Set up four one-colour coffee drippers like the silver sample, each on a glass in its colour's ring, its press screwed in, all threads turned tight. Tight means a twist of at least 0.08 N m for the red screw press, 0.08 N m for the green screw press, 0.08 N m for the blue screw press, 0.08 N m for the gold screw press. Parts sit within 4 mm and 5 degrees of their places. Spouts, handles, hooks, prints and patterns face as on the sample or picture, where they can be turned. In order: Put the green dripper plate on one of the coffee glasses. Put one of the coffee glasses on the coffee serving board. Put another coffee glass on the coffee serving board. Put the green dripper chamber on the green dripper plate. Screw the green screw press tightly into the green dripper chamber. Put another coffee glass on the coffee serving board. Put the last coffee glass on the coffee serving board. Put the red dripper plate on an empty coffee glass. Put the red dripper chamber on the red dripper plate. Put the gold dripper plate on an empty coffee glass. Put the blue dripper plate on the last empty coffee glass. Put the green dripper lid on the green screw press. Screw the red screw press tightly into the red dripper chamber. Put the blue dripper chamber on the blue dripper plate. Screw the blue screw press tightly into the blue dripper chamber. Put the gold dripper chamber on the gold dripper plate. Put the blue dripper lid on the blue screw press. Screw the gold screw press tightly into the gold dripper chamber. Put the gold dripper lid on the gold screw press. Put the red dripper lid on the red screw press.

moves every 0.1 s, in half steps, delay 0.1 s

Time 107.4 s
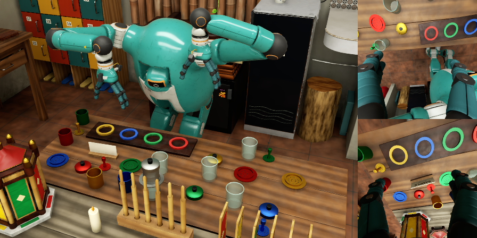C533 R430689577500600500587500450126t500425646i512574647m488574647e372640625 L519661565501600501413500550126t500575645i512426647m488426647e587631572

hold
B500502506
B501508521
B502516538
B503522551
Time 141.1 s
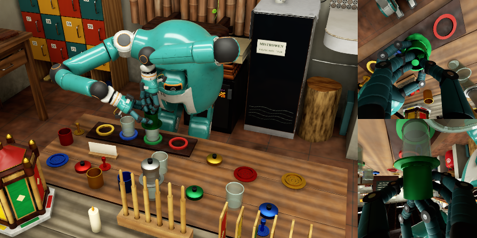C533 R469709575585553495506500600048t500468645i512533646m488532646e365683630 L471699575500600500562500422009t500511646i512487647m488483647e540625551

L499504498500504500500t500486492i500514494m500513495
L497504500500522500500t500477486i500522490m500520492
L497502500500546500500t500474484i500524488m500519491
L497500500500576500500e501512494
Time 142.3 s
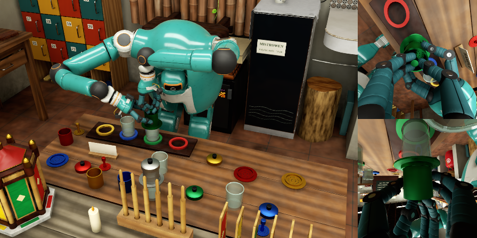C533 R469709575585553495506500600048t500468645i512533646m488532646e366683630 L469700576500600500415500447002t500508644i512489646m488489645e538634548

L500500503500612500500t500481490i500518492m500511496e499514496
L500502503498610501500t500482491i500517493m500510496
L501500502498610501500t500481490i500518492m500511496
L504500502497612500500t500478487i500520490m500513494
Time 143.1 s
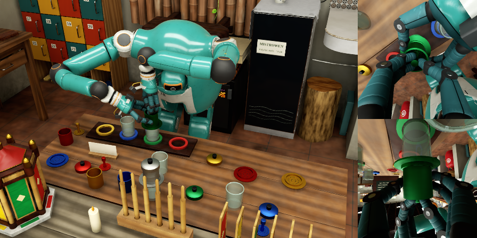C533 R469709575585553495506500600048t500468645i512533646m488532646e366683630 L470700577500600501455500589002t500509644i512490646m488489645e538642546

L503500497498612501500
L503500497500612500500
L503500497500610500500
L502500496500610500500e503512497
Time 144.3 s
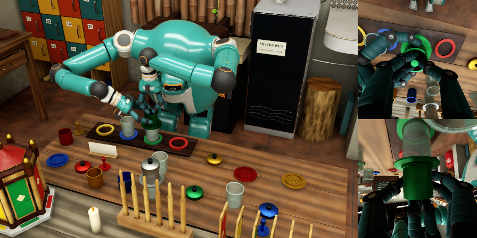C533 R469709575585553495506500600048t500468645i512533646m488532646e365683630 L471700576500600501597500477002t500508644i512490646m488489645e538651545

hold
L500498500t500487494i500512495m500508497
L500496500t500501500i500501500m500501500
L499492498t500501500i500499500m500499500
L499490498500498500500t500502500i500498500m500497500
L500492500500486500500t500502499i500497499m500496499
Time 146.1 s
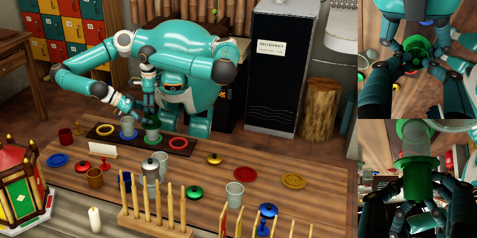C533 R469709575585553496505500600048t500468645i512533646m488532646e366683630 L470698577500600500498500600017t500518645i512483647m488484647e538643546

L496500498501396502500e501480504
L497500497500396500500
L499500498500396500500
L499500498502396499500
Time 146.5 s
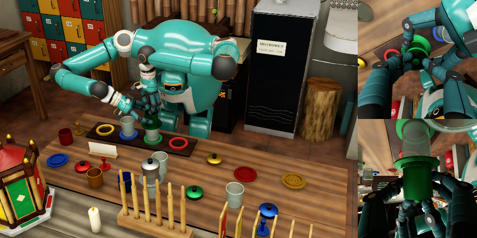C533 R469709575585553496505500600048t500468645i512533646m488532646e366683630 L470698577500600500428500569017t500518645i512483647m488484647e538639547

L497500497502396499500e500482503
L499500496500396500500
L500500497500396500500
L500502497501396502500e505478506
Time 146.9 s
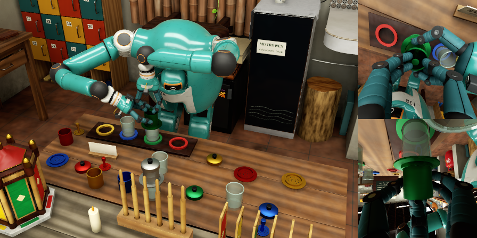C533 R469709575585553496505500600048t500468645i512533646m488532646e366683630 L469698576500600500400500498017t500518645i512483647m488483647e538636548

R500502500 L500500497500396500500
L502498496502396499500
L502498496503394500500
L503502497501394502500
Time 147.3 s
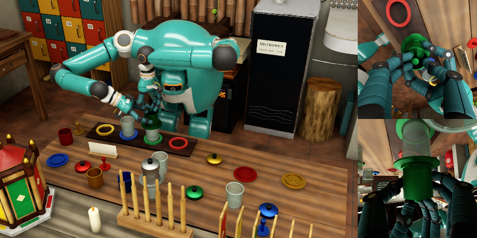C533 R469709575585553496505500600048t500468645i512533646m488532646e365683630 L470698575500600500430500428017t500518645i512483647m488483647e539631549

L502502499500404500500
L502500499502440499500e498484507
L502500499500478500500
hold
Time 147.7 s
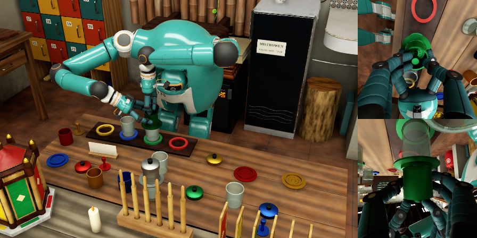C533 R469709575585553496505500600048t500468645i512533646m488532646e366683630 L470698575500600501488501401017t500517645i512483647m488483647e540628550

L500500500
Lt500497500i500505500m500504500
L498504501t500496500i500506500m500505500
L497508503t500495500i500506500m500505500
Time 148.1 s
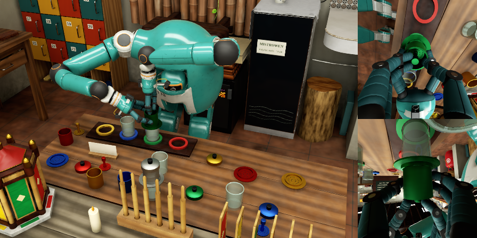C533 R469709575585553496505500600048t500468645i512533646m488532646e365683630 L470698575500600500490500401016t500517645i512484647m488484647e540627550

L498508501t500495500i500501499m500505500
L499506498t500496500m500505500
Lt500501500m500502500
L500504500500504500500t500491496i500511497m500508497
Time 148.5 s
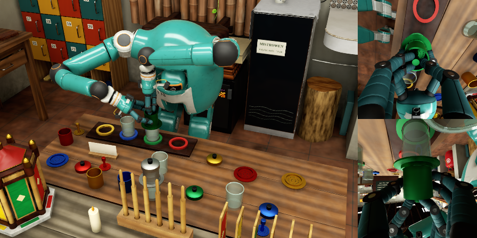C533 R469709575585553496505500600048t500468645i512533646m488532646e365683630 L470699575500600500490500401007t500512646i512486647m488489647e539628550

L498504501500522500500t500480489i500519493m500515492
L497502500500546500500t500473483i500524489m500521488
L497502500500572500500m500519490
L497502500499594498500m500519490
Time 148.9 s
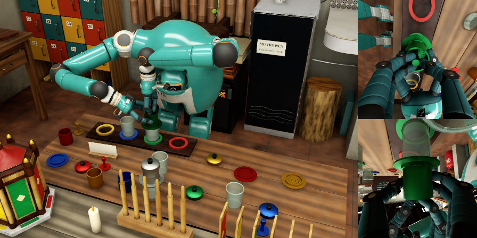C533 R469709575585553496505500600048t500468645i512533646m488532646e365683630 L470700576500600501473500404002t500510644i512489646m488492645e539630549

L497500503497602500500t500480489i500518492m500515493
L497500503498604501500t500481491i500517493m500514494e501516494
L498500501500606500500t500482491i500516493m500513494
L500500503500606500500t500481490i500517493
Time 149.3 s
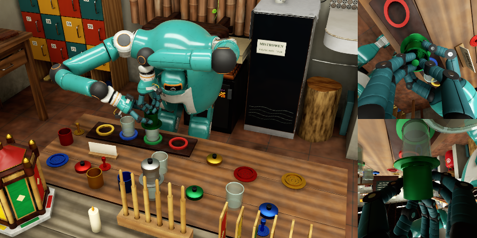C533 R469709575585553495506500600048t500468645i512533646m488532646e365683630 L469700576500600500415500447002t500510644i512489646m488492645e538634548

L500502503498604501500t500482490i500516493e499516496
L500502503498604501500t500482491m500513494
L500502503498606501500
L501502502500606500500t500481490i500517493m500514494e500512497
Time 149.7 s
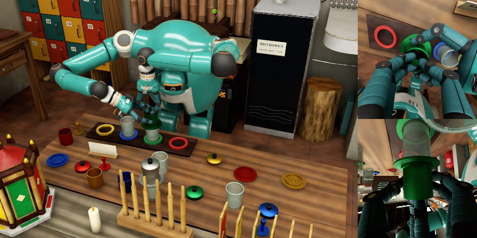C533 R469709575585553495506500600048t500468645i512533646m488532646e365683630 L469700577500600500403500523002t500510644i512489646m488492645e538637547

L501502502500604500500t500478488i500519491m500516492
L501502502500604500500t500476486i500521490m500518491
L501500502500604500500t500478488i500519491m500516492
L503502500498606501500t500476486i500521490m500518491
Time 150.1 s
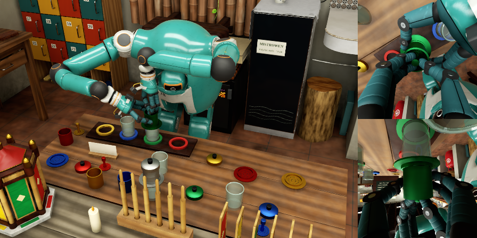C533 R469709575585553495506500600048t500468645i512533646m488532646e365683630 L470700577500600500447500585002t500510644i512489646m488492645e538641546

L503502500498606501500t500475485i500522489m500519490
L503500500500604500500e503510497
L502500499500604500500
L502500499500606500500
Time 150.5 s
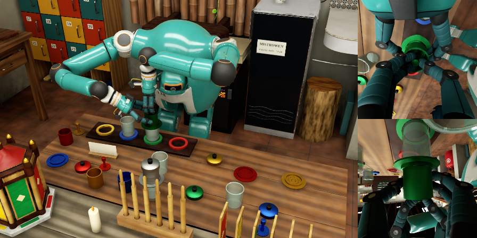C533 R469709575585553495506500600048t500468645i512533646m488532646e365683630 L471700577500600500523500597002t500510644i512489646m488492645e538644546

L502502499500606500500
L500502497500606500500e503512497
L500500497500604500500
L500500497499604498500
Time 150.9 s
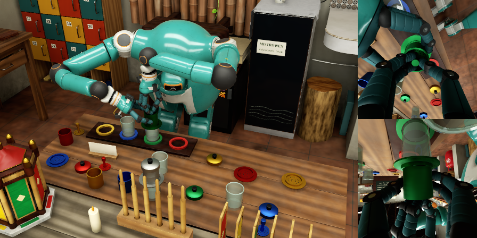C533 R469709575585553496505500600048t500468645i512533646m488532646e365683630 L471700577500600500585500552002t500510644i512489646m488493645e539647545

L500502497499606498500
L499502498500598500500t500477487i500520491m500517492
L499500498500562500500t500481490i500517493m500513494
Lt500478488i500519491m500515492
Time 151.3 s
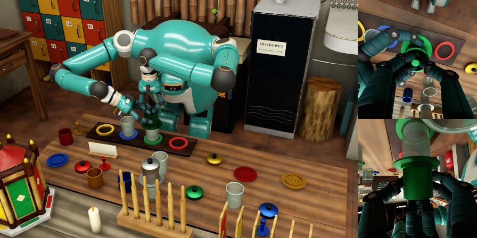C533 R469709575585553496505500600048t500468645i512533646m488532646e365683630 L471700576500600500598500478002t500510644i512489646m488493645e538651545

Lt500476486i500521490m500518491
L500502500500500500500t500481490i500517493m500514494
Lt500482491i500516493m500512494
L500500500t500481490m500513494
L500498500t500487493i500511495m500508496
L500494500t500499498i500502498m500498499
L500490500t500507501i500495500m500492501
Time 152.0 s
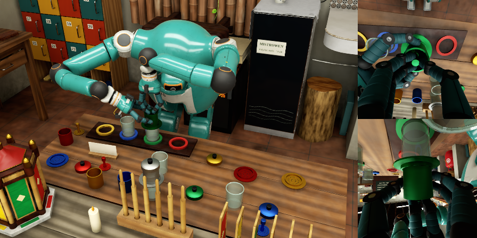C533 R469709575585553496505500600048t500468645i512533646m488532646e365683630 L471700576500600501595500469002t500510644i512489646m488492646e538651545

L500488500500498500500t500508501i500494500m500491501
L500490500500484500500t500507501m500492501e501486502
L500498500500466500500t500503501i500497501m500496501e501488502
L501500502500436500500m500499500
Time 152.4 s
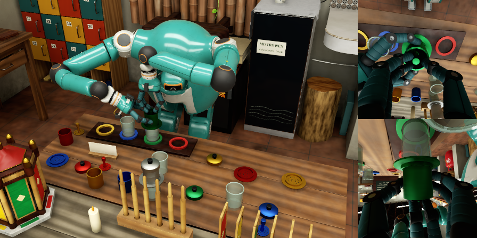C533 R469709575585553496505500600048t500468645i512533646m488532646e366683630 L471698576500600500596500473017t500518645i512484646m488484646e538649545

L500502503500408500500i500500501
L500500503500396500500i500501500m500501500
L500500503503394500500e504482502
L500500503503394500500
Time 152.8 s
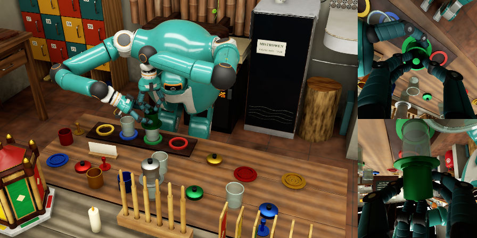C533 R469709575585553496505500600048t500468645i512533646m488532646e366683630 L471698577500600500594500534019t500518646i512482647m488482647e538647545

L497500503500394500500
L497500503500394500500
L496500501500394500500e500482503
L497500500502394499500
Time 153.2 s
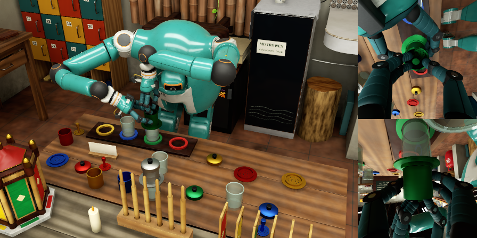C533 R469709575585553496505500600048t500468645i512533646m488532646e366683630 L471698577500600500542500591018t500518646i512483647m488483647e538644546

L497500500501394502500
L497500500501394502500e501480504
L497500500502394499500
L496500498502394499500
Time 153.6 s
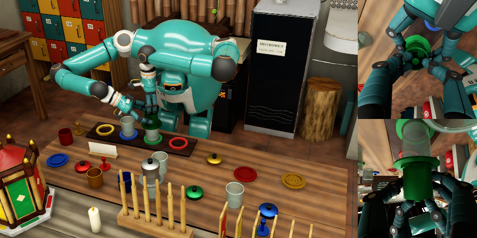C533 R469709575585553496505500600048t500468645i512533646m488532646e366683630 L470698577500600500464500593018t500518646i512483647m488483647e538640547

L496502498500394500500
L497500497500394500500
L499500496500394500500t500501500e504480505
L499500496500394500500
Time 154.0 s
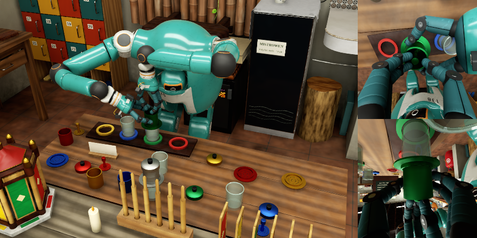C533 R469709575585553496505500600048t500468645i512533646m488532646e365683630 L469698577500600500408500540017t500517645i512483647m488483647e538636547

L500500497501394502500
L500500497501394502500e505478506
L500500497502394499500
L500500497502392499500
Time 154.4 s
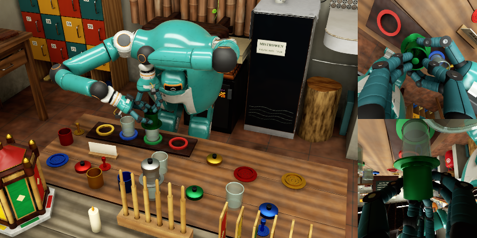C533 R469709575585553496505500600048t500468645i512533646m488532646e365683630 L469698576499600500407500462017t500518645i512483647m488483647e539632549

L502502496500394500500
L503500497500394500500e504478507
L502500499501400502500
L502500499502438499500
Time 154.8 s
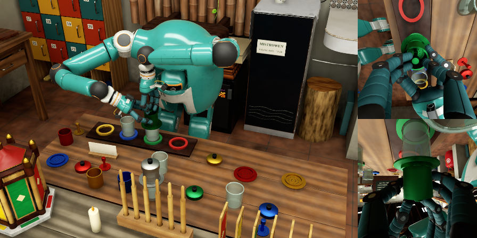C533 R469709575585553496505500600048t500468645i512533646m488532646e365683630 L470698575500600500463500407017t500517645i512483647m488483647e539628550

L502500499502478499500
hold
hold
L500504500t500496500i500505500m500505500
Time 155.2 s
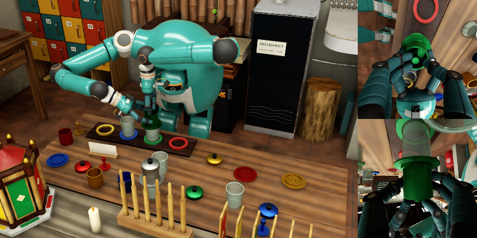C533 R469709575585553496505500600048t500468645i512533646m488532646e366683630 L470698575500600501490501400018t500518645i512483647m488483647e539626551

L501508502
L501508502t500496500i500506500m500506500
L500506500t500495500i500506500m500506500
L499504498i500501500m500506500
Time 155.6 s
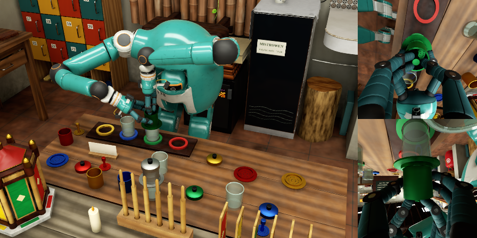C533 R469709575585553496505500600048t500468645i512533646m488532646e366683630 L470699576500600501490501401010t500514645i512487647m488487647e539627550

L499504498500504500500t500496498i500505498m500504498
L500504500500522500500t500486493i500513494m500512494
L500502500498546501500t500477487i500521490m500519490e499506498
L497502500498574501500t500476486i500522489m500519490
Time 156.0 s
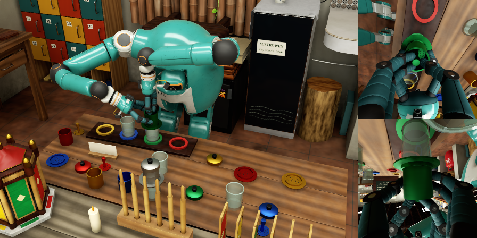C533 R469709575585553496505500600048t500468645i512533646m488532646e366683630 L470700576500600501483501401005t500512645i512489647m488491646e539628550

L496502501500594500500t500482491i500517493m500513494
L497500503500602500500
L498500501498604501500t500480489i500519491m500515493e497512497
L498500501498606501500t500481490i500518492m500514494
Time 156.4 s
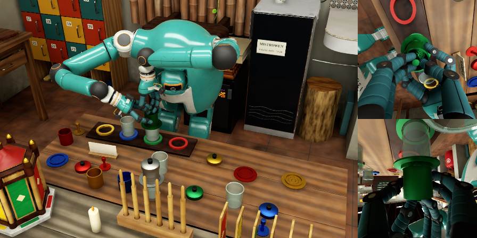C533 R469709575585553496506500600048t500468645i512533646m488532646e366683630 L470700576500600501427501432003t500511644i512489646m488492646e539631549

L498500504498606501500t500482491i500517492m500512494
L500500503498604501500
L500500503500604500500
L500502503499604498500e496516495
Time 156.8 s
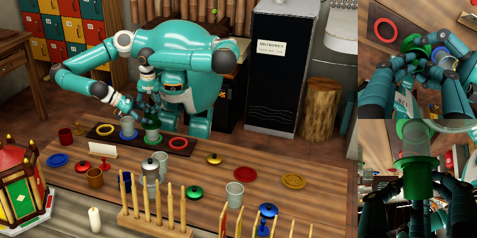C533 R469709575585553496506500600048t500468645i512533646m488532646e365683630 L470700576500600500400500504003t500511644i512489646m488492646e538635548

L500500503498606501500
L500500503498606501500t500480489i500519491m500515493
L501500502500604500500t500481490i500518492m500514494e502514496
L503502503500604500500t500478488i500520490m500516492
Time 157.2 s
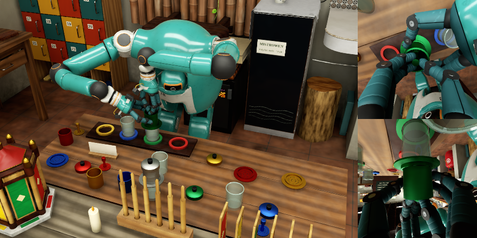C533 R469709575585553495506500600048t500468645i512533646m488532646e365683630 L470700577500600500432500573003t500511644i512489646m488492646e538639547

L503500500500606500500t500476486i500522489m500518491
L503500500500606500500t500475485i500523488
L503500500500604500500e503510497
L503500500500606500500t500480489i500519491m500514493
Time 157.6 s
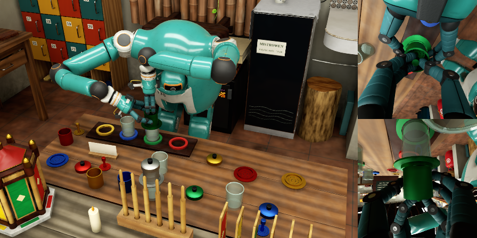C533 R469709575585553496506500600048t500468645i512533646m488532646e365683630 L470700577500600500504500600002t500510644i512489646m488492646e538643546

L502500499500606500500i500518492m500515493
L502500499500604500500t500483491i500516493m500513494
L502500499498604501500t500480489i500518491m500515492
L502502499498606501500t500477487i500521490m500518491e502510499
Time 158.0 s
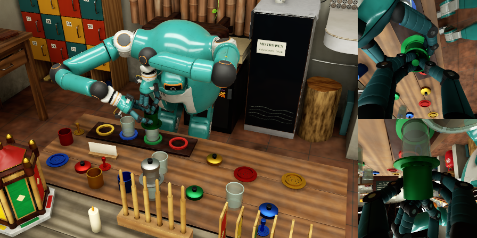C533 R469709575585553496505500600048t500468645i512533646m488532646e365683630 L471700577500600500574500568002t500510644i512489646m488492646e538646545

L500502497500606500500t500475485i500523489m500520490
L500500497499606498500m500519490
L500500497499598498500
L499500498500562500500t500477487i500521490m500516492
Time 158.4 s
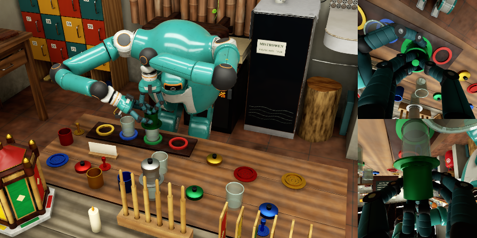C533 R469709575585553496505500600048t500468645i512533646m488532646e365683630 L471700576500600500600500495002t500510644i512489646m488493645e539649545

L500500500500522500500t500483491i500516493m500512494
hold
hold
L500498500t500491496i500508497m500507497
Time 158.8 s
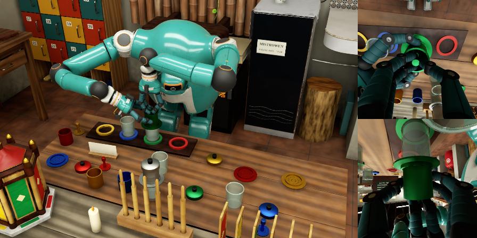C533 R469709575585553496505500600048t500468645i512533646m488532646e365683630 L471700576500600500595501468002t500511644i512489646m488493645e539650545

L500494500t500499500i500501500m500501500
L500490500t500501500i500499500m500499500
L500488500500498500500t500502500i500498500m500498500
L500490500500484500500t500503499i500497499m500497499
L501496502500466500500i500497499
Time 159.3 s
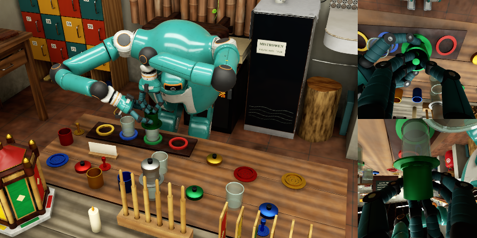C533 R469709575585553496505500600048t500468645i512533646m488532646e366683630 L471699576500600500595500469008t500513645i512487647m488490647e538649545

L501500502500436500500m500498499e501486502
L500500503502408499500t500500499
L500500503502396499500t500499500
L500500503501394502500e503482503
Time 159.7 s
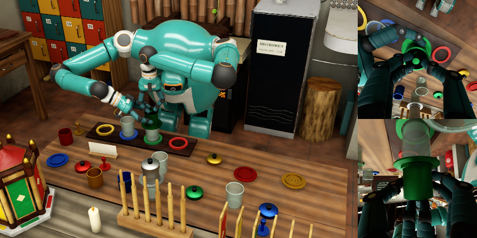C533 R469709575585553496505500600048t500468645i512533646m488532646e365683630 L471698577500600500599500514012t500515644i512484646m488487646e538647545

L500500503501394502500
L498500501502394499500m500501500
L496500501502394499500
L496500501500394500500e498480504
